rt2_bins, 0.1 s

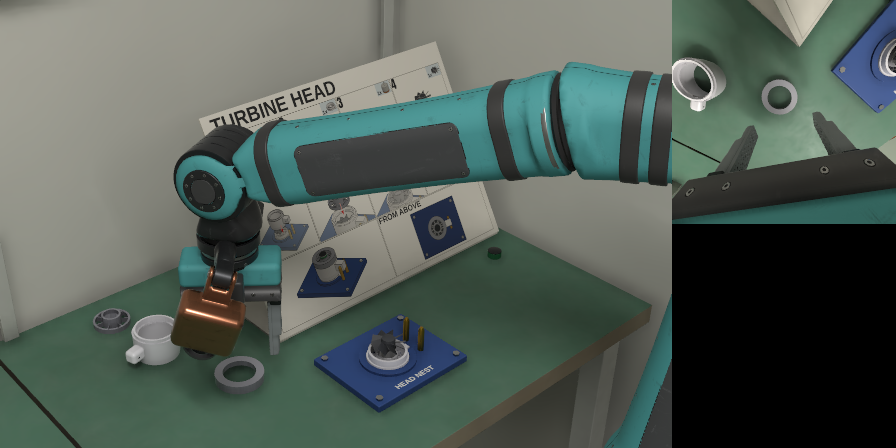R 500 56 73, 0 0 -100, -86 -51 0, 78. Camera -79 820 787, 43 -75 -50, -87 -50 -1

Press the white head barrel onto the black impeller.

0 146 125 126 129 127 129 68
